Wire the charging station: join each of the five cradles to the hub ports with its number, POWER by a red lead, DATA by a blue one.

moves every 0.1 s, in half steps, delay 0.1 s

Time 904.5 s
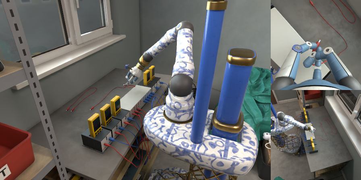C528 R488650557438578491506516599011t500495643i482489595m496513646e572552517

R620496465481508503500
R617502458483506504500e580496455
R614510449483506504500e574500455
R604522437481508503500e568502457
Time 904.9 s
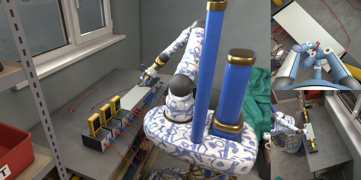C528 R513650547435575486512529595011t500495643i482489595m496513646e589550507

R589536426480508504500
R557554416477510507500
R524568408472514508500
R487564411469516510500
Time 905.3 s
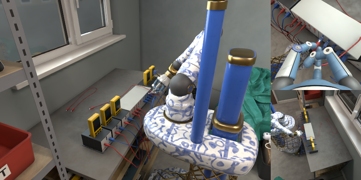C528 R526661529430568480518545588011t500495643i482489595m496513646e602556502

R463554421469518513500
R461538439475516511500
R464524458482510507500
R469516482491506505500
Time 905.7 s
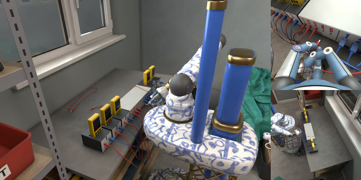C528 R517670515422557476522562575011t500495643i482489595m496513646e608569506

R474512504
R481506511
R484500509
R491498505
